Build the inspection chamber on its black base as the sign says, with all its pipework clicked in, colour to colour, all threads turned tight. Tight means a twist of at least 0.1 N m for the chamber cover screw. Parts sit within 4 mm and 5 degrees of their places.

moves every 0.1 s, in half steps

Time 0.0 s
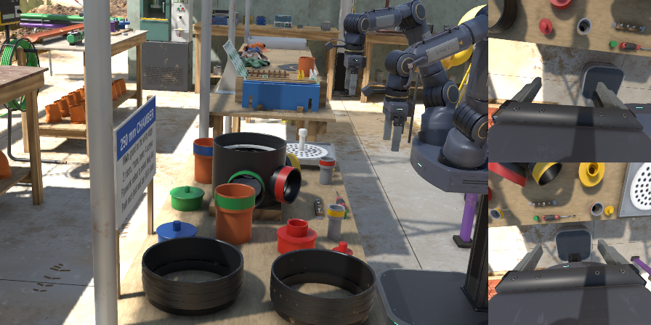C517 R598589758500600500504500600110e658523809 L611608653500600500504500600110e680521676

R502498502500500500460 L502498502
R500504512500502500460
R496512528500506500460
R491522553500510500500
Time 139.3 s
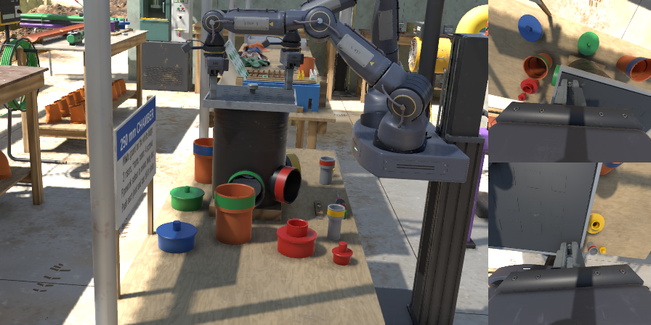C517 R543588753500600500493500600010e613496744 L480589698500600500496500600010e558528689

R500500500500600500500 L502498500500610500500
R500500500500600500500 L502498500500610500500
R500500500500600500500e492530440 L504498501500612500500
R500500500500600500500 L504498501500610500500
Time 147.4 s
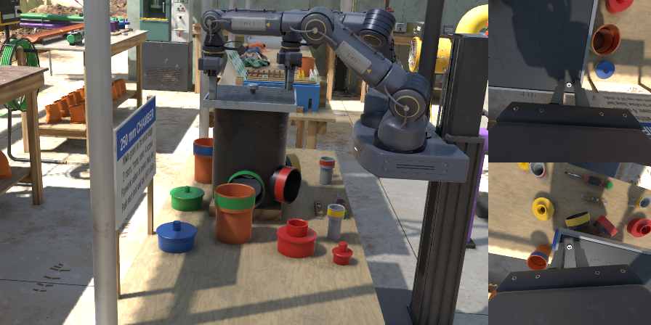C517 R543588752500600500525500403018e604529703 L480589698500600500493500400018e555528677

Re505486509
Re515458524
Re522438542
Re523434550
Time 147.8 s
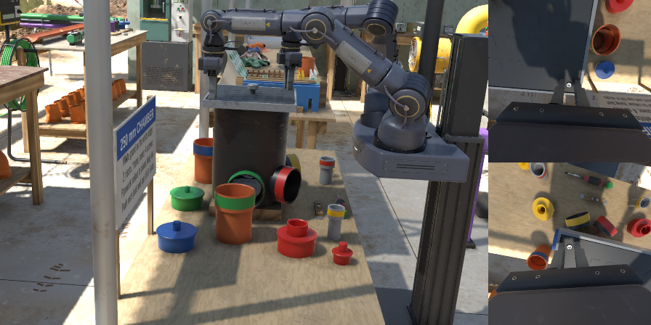C517 R543588752500600500525500403018e607522707 L480589698500600500493500400018e555528677

Re523436556
Re518440557
Re516446559
R502494500500498500503e512454556 L504494501
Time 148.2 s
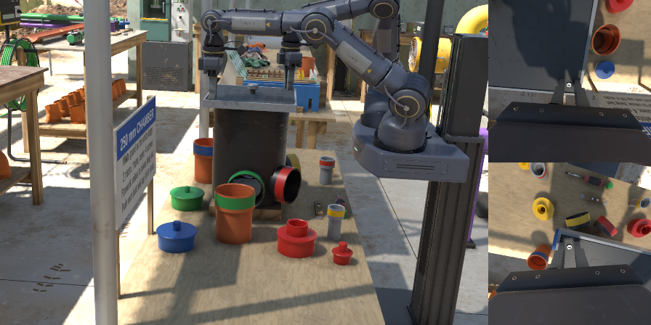C517 R543588752500600500525500403018e611509719 L480589698500600500493500400018e555528677

R502478500e513470538 L504478501
R504464501500498500500 L506464499502500500500
R506466499500492500500 L515464494506498497500
R508476497500482500500 L524478489513496492500
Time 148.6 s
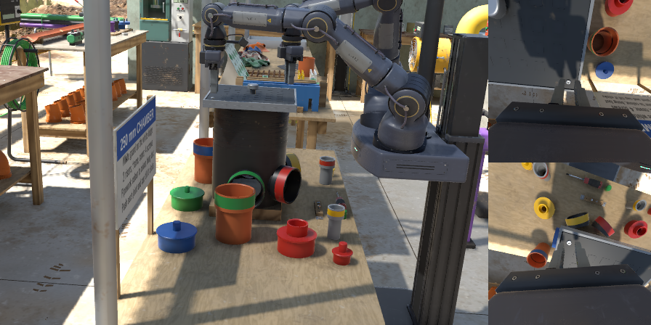C517 R544583752500600500530500405021e614505724 L481583697502600503494503400018e556526676

R513490496500470498500 L537494481522492485500
R517498494500460498500e516480529 L548500474529490482500
R523504491503448496500e519476535 L559498470531488480500
R527504492503440496500e519478535 L566486475529490482500
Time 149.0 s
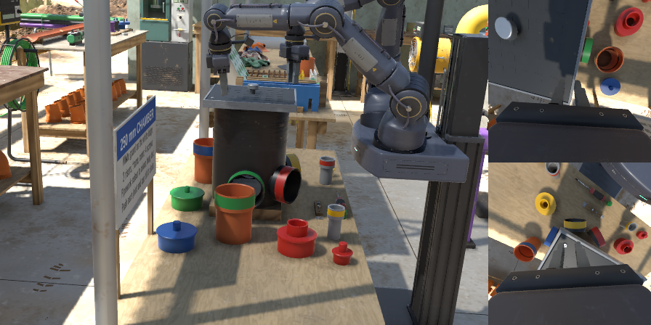C517 R547583751502600502557500418021e618501730 L491583692513596523503523403018e559521666

R528504490503434496500 L575466480520494487500
R528504490501434496500 L582442491507498495500e566438473
R527504492501434496500 L584420504493502505500
R527504494501434496500 L583408512482506510500
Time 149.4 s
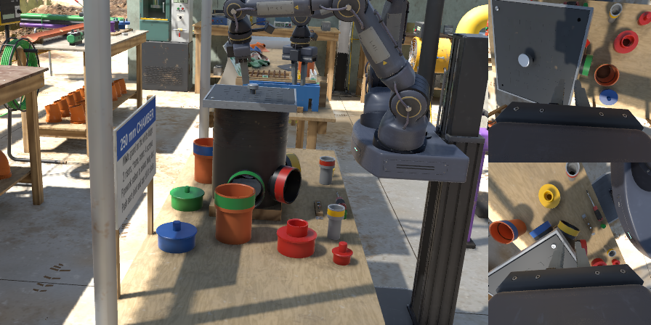C517 R551584749504600504586499448021e622497737 L505573690515595528505527404018e573509658

R527504492503434496500 L581402515478508513500
R525504491503434496500 L577402515476508515500
R526504489503434496500 L573406514476508515500
R525506491501436496500 L565416513478508511500
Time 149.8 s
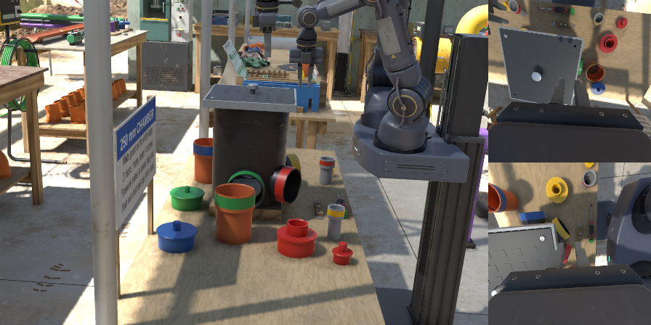C517 R557585747504600507600496498021e626494744 L522551693505599509496510401018e590499658

R526508489501434496500 L553430511482506510500
R524514489501434496500 L541446510487504508500
R522518489501434496500 L527470506491502505500
R522524489501434496500 L516486504496502501500
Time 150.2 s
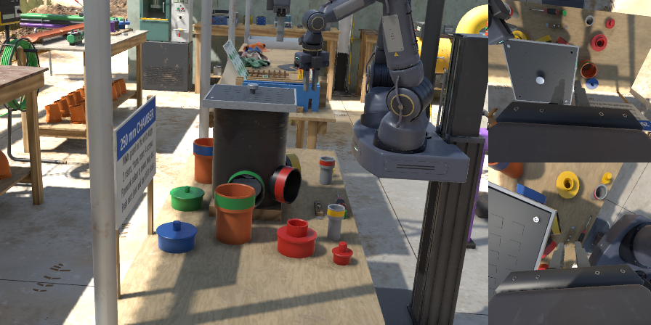C517 R561588744503600509589493545021e628492751 L529542695500600501494501400018e597496658

R520528489501434496500 L508496501
R520532489500434498500
R520538487500434498500
R518542486500436498500
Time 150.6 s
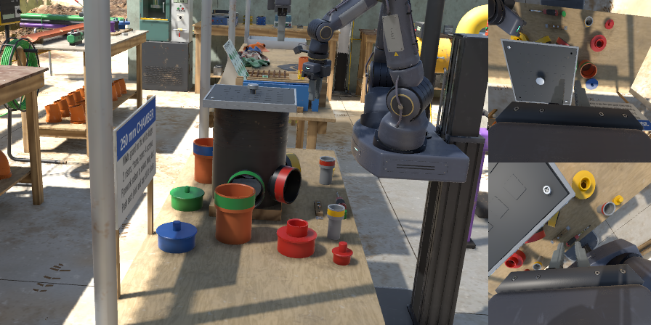C517 R565595742500599511559491580021e626491755 L530541695500600501493501400018e598496658

R516548486501436496500e479502493
R516554484499434496500e473504488
R516558484499434496500
R514564484498434498500
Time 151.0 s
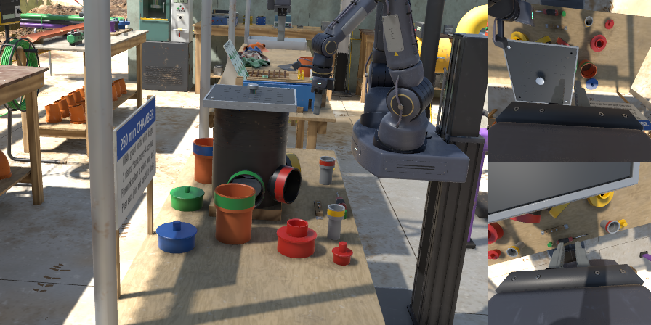C517 R568607738498599510516491598021e621492754 L530542695500600501493501400018e598495658

R512570484498432498500
R512574484499432496500
R512578484499434496500
R511584481497434495500
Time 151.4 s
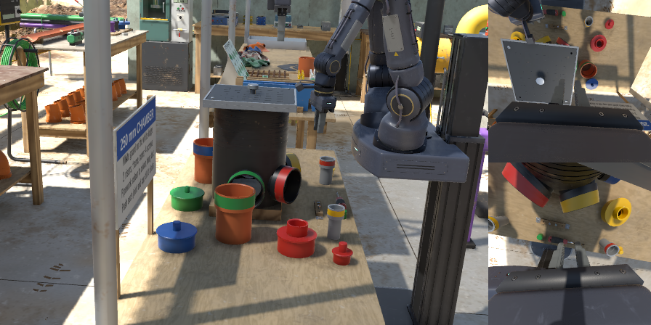C517 R570623735496600508469491595021e609496748 L530542695500600501493501400018e598495658

R511586481497434495500
R509590481497434495500
R510592483497434495500
R509592481496434497500
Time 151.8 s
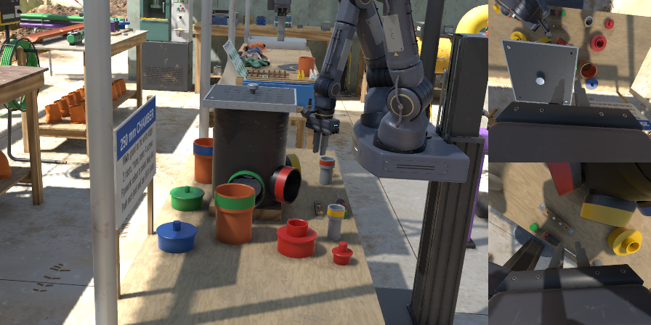C517 R572642731497600504429495570021e592506740 L530542695500600501493501400018e598495658

R509590481496434497500
R511592481497434495500
R510586483497438495500
R508580485496442497500
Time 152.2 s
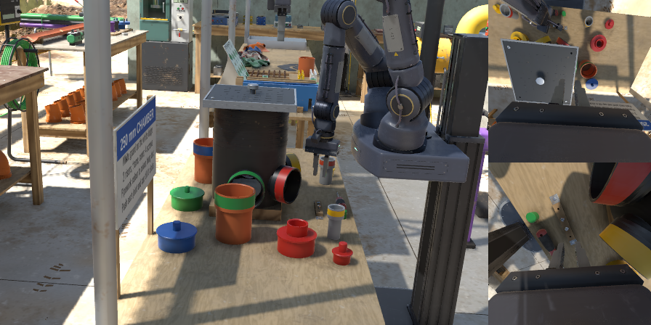C517 R573660727499600501405499531021e578522729 L530542695500600501493501400018e598495658

R508566487498452498500
R507552491498464498500
R505538495498478500500
R502526498498488500500
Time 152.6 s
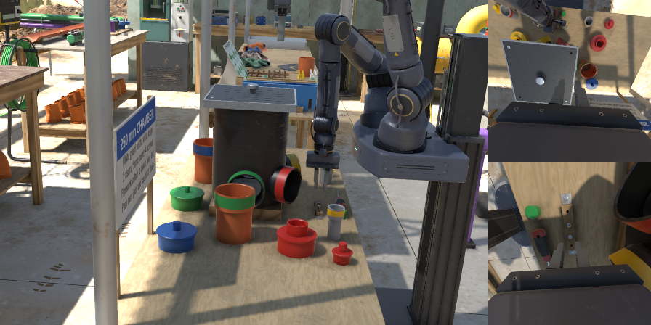C517 R574671725500600500400500509021e573533723 L530542695500600501493501400018e598495658

R500512500500494500500
hold
hold
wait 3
R502500502 L503500505
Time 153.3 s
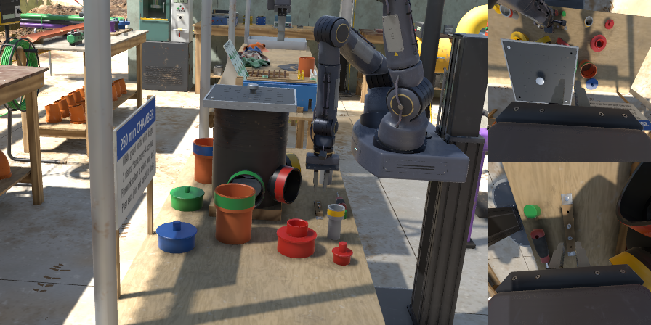C517 R574672725500600500400500507021e572535722 L530542695500600501493501400018e598495658

hold
hold
R500498502
hold
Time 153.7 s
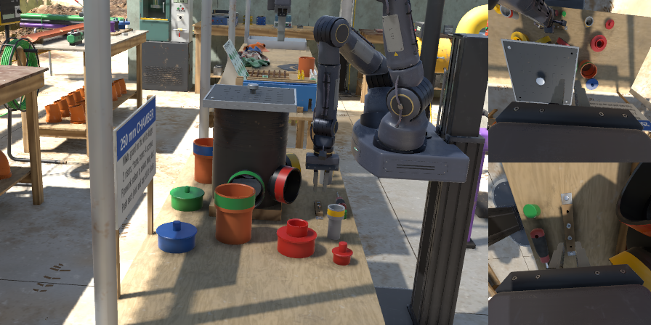C517 R574672725500600500400500507021e572535722 L530542695500600501493501400018e598495658

hold
hold
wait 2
R502512500
R502524498
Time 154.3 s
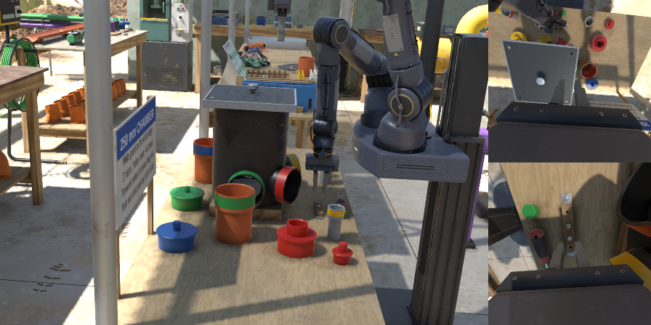C517 R574673725501600500400501507021e572536722 L530542695500600501493501400018e598495658

R502534498500502502500
R500534498
R502532500
R502524500
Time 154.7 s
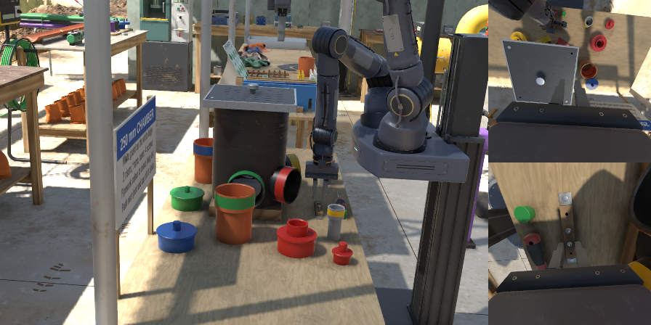C517 R574680725500600500400500508021e571543717 L530542695500600501493501400018e598495658

R502520500 L502498502
R500518500
hold
hold
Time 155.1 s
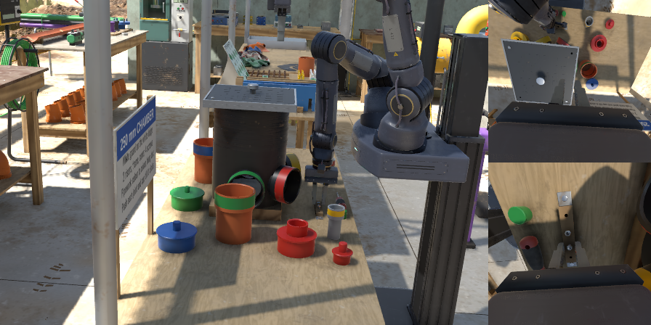C517 R574683725500600500400500508021e570547716 L530542695500600501493501400018e597495658

hold
R504500503500500500479
hold
hold
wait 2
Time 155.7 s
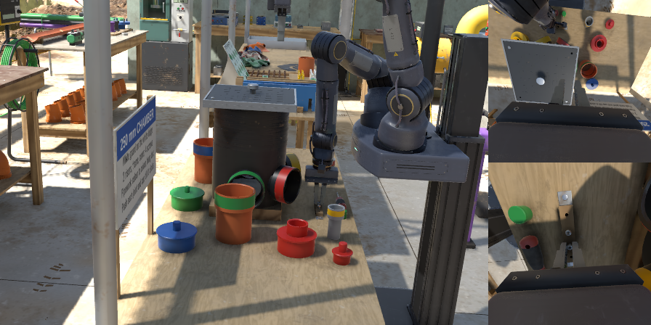C517 R574683725500600500400500508010e570547716 L530542695500600501493501400018e597495658

hold
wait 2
R500482500
R500460500
R502434500
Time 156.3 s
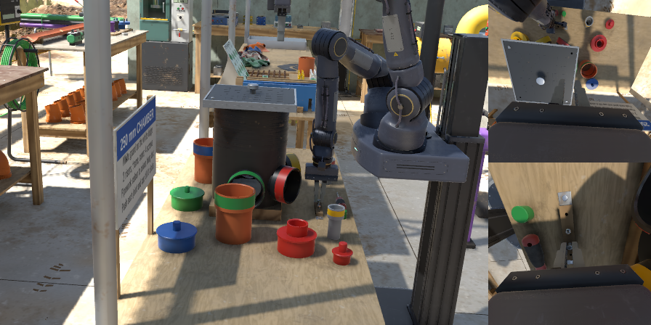C517 R574680725500600500400500508010e571543717 L530542695500600501493501400018e597495658

R502420500
R500402502
R499394504
R499386504498502498500
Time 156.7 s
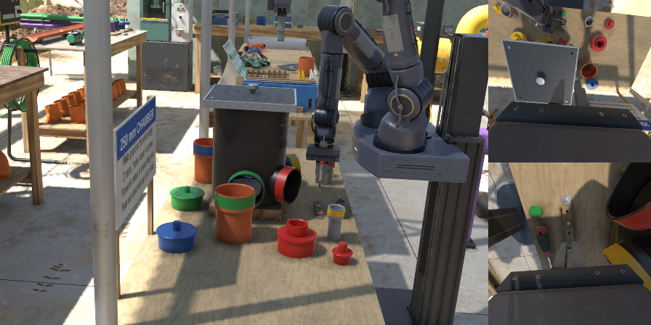C517 R574661725499600500400500508010e576524728 L530542695500600501493501400018e597495658

R499386504
R497384506498504498500
R495384507496504497500
R495388507496504497500
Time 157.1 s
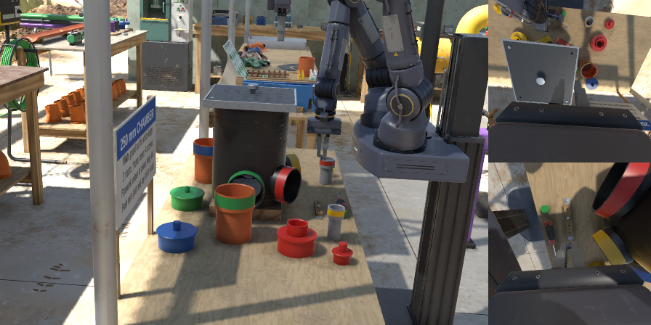C517 R573638726501600498401501510010e585505751 L530542695500600501493501400018e597495658

R495386507496504497500
R495386507497506495500
R493386507497506495500
R489386509497506495500
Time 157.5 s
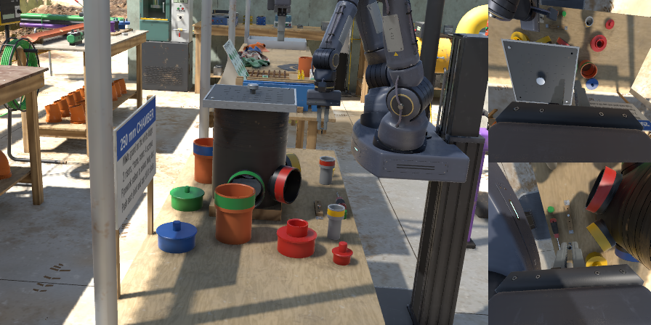C517 R571614728503600495401503514010e600496772 L530542695500600501493501400018e597495658

R484390510497504495500
R472392512496504497500
R460396515 L504500501
R445404521498502498500 L508506503498496502500
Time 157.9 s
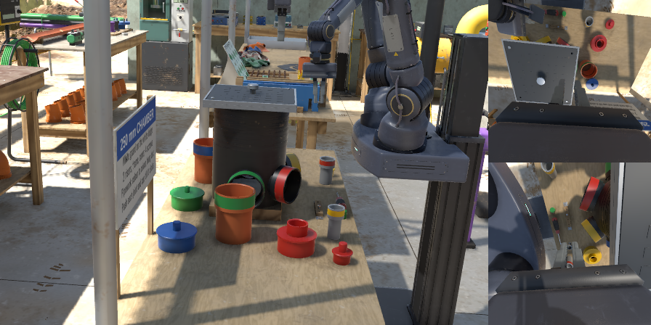C517 R566592730504600493401505516010e611494783 L530542695500600501493501400018e597495658

R432414525 L515516506498490502500
R417432529500500500500 L527530512498484500500
R407448531502498502500 L536544517498478500500
R399466532502496502500e451510477 L547560523498470502500
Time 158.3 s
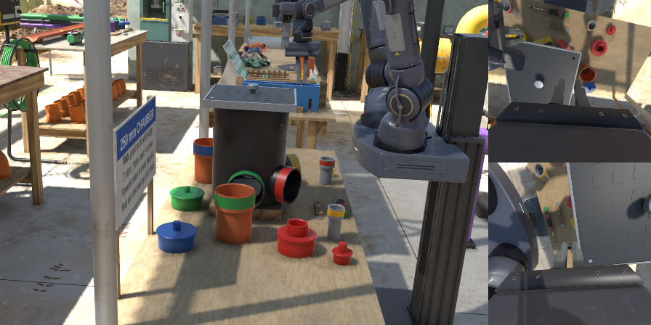C517 R550577736505600492401506516010e608495784 L534548698500600499504499400018e600495657

R396478534504496503500 L555570526498464502500
R394490534504496503500 L559576528496462501500
R392500535503496505500 L559576528496460501500
R392504535503494505500 L556576530496460501500
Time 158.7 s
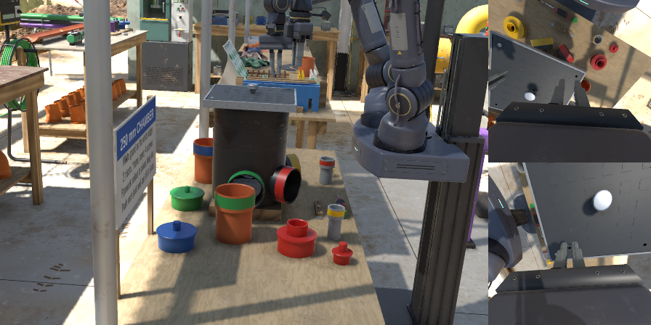C517 R528575743504600494401505513010e595499779 L545563703499600497530497405018e605493656

R392504533503494505500 L557576528498460502500
R394504534503494505500 L555578526498462500500
R397506532503494505500 L551578523498462500500e501498524
R399506532505494505500 L545580522500462500500
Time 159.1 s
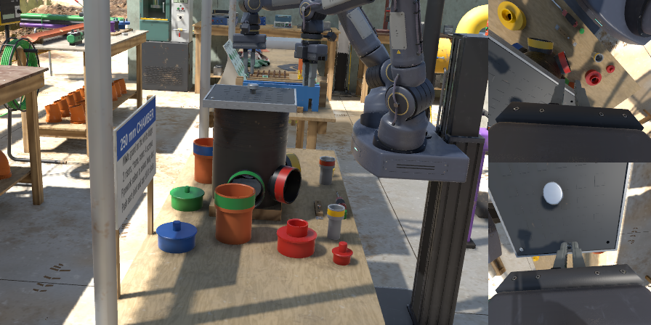C517 R505576750502600497400502508010e579508775 L556580709500600494555495417018e606493658

R399504532 L543582522500460502500
R411502528504496503500 L540582520500460502500
R430504523 L538584517500460502500
R458510512501498504500 L532584517502462502500
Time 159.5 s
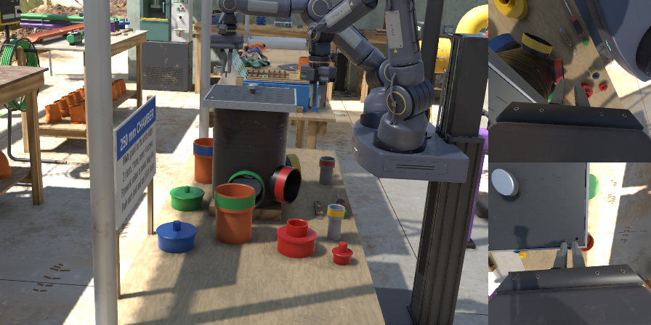C517 R487577756501600499400501505010e564523770 L564597713501600494576496435018e603493666

R479516507 L528584514502462502500
R494512501 L527586512502460502500
L521584509504460501500e473514567
L519586507504462501500
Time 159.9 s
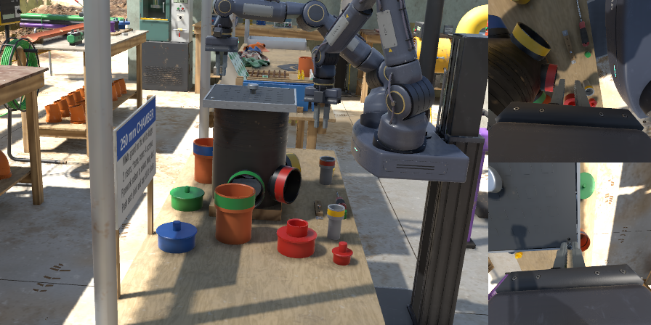C517 R484580757500600500400500505010e561526770 L569615716501600496591497459018e598495678

L515588506504462503500
L515594506504462503500
L513596506504462503500
L513606506504462503500
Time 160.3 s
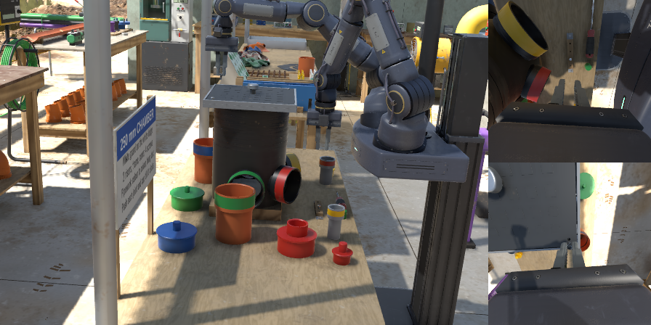C517 R484580757500600500400500505010e562526770 L572634717501600498599499485018e590503695

L511608506504464503500
L510610503502468502500
L506606503502474502500
L506598501502478500500
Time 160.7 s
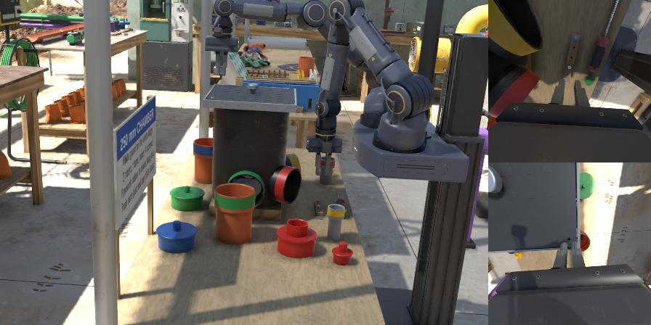C517 R484580757500600500400500505010e562526770 L573657718500600499600500508018e579520713

L504586501502482500500
L502562500502488500500
L502544500500492500500
L500520500
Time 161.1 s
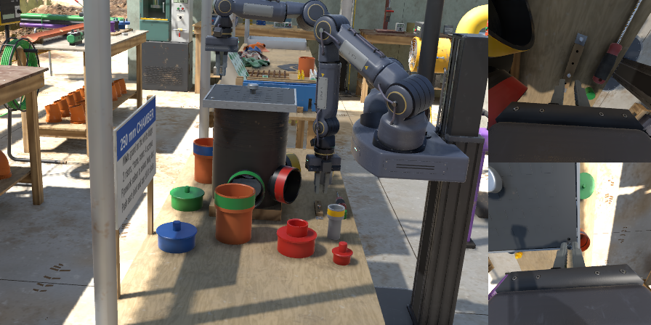C517 R484580757500600500400500505010e562526770 L574671718500600500598500518018e572534720

hold
hold
hold
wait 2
L501500496
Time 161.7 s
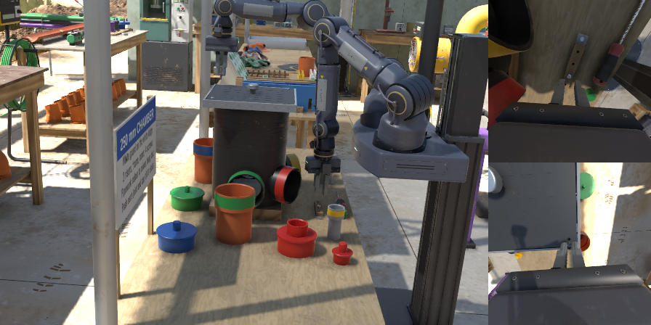C517 R484580757500600500400500505010e562526770 L573672718500600500598500519018e572535721

R505498497
hold
L502498500
hold
hold
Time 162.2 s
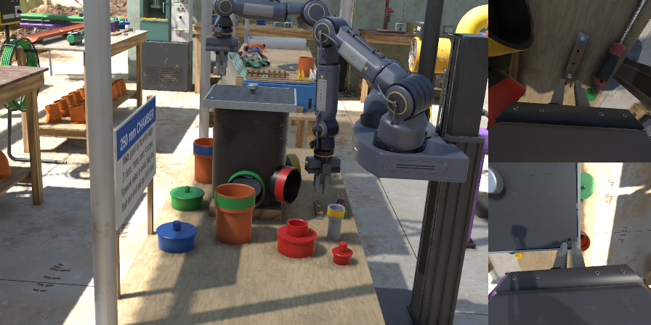C517 R484580757500600500400500505010e562526770 L573672718500600500598500519018e572535720

hold
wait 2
L500516498
L500534498502498502500
L500540498
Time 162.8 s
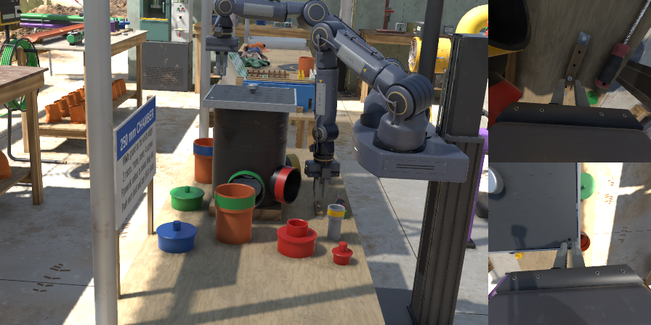C517 R484580757500600500400500505010e562526770 L573677718500600500598500520018e570539722

L502536498
L502530498
L502526498
L500514500
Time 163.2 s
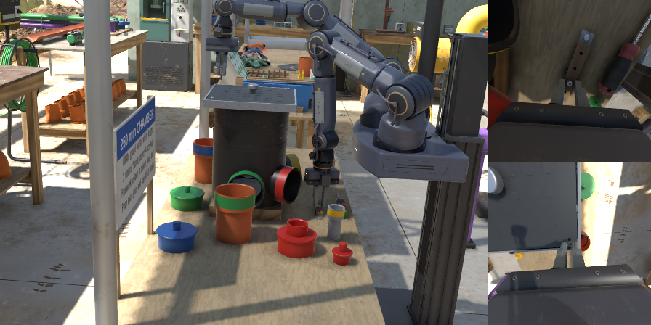C517 R484580757500600500400500505010e562526770 L573683717499600500598501520018e568546724

L500506500
L502500498
hold
L502498498500500500482
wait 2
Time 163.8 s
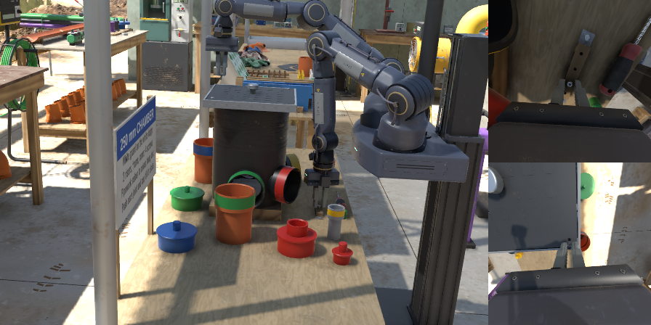C517 R484580757500600500400500505010e562526770 L573683717499600500598500520018e568547724

hold
hold
hold
hold
hold
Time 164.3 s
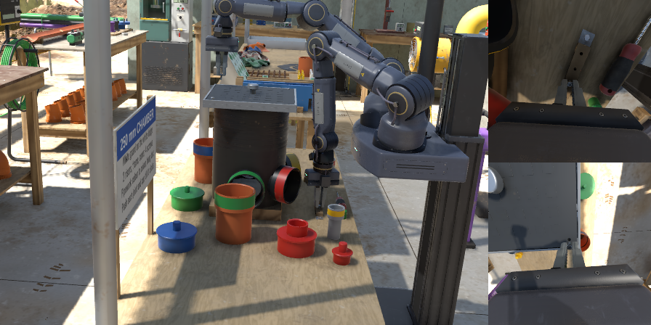C517 R484580757500600500400500505010e562526770 L573683717499600500598500520009e568547724

L502480500
L502460500
L500432498500498500500
L501414494500494498500
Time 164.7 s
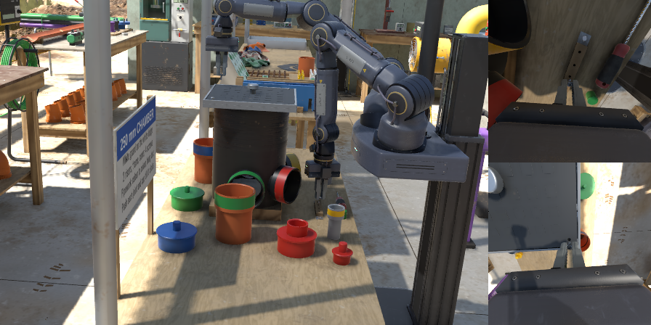C517 R484580757500600500400500505010e562526770 L573673717499600501598500521009e570539722

L497392490500486498500
L496380483503476496500
L493374475503462494500
L491374464505448491500
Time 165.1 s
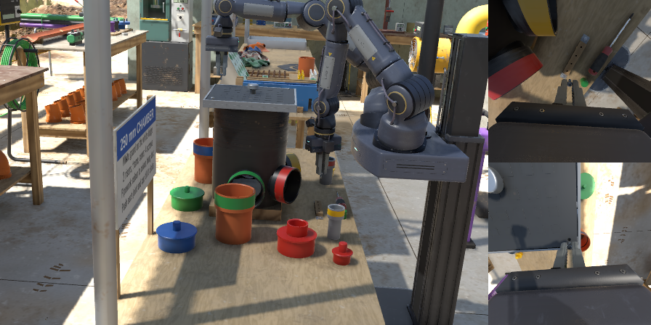C517 R484580757500600500400500505010e562526770 L572649714502600503592497540009e578516706

L487374460506440489500e565402382
L486376458506436489500e582416390
L485374460505434491500
R502498500 L483376461503434490500
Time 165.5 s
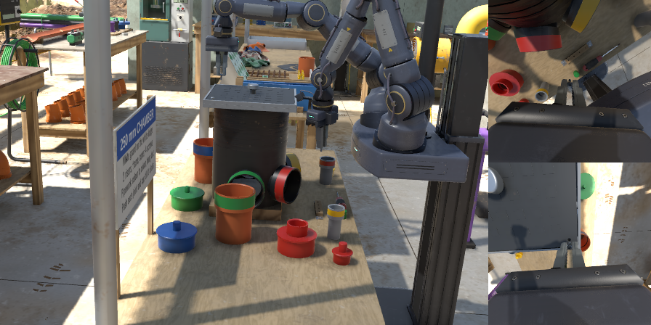C517 R484579757500600500400500505010e562526770 L569623705507599510564488576009e594497682

L479378465503434490500
R502500500 L470380466501434492500
L462380468497434495500
L455382474494434497500
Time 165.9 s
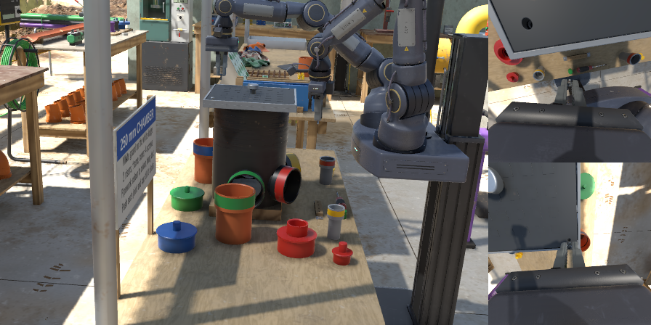C517 R484580757500600500400500505010e562526770 L562599699506599513523485596009e612491664

L448386479492434497500
L444390482490434499500
L437394485488434500500
L437400487486436502500e498496540
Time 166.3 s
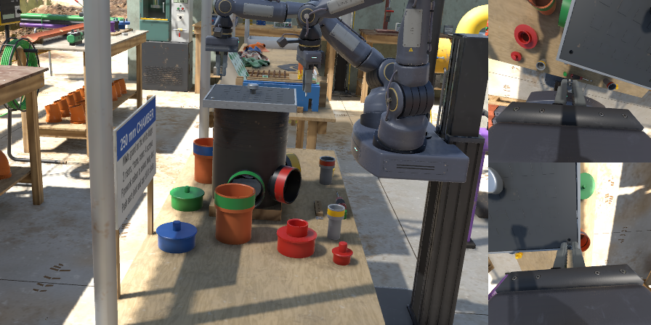C517 R484580757500600500400500505010e562526770 L551577695502600509478491597009e617491659

L441416490486442500500
L448434493488448500500
L460472494490454501500
L472508496494462503500
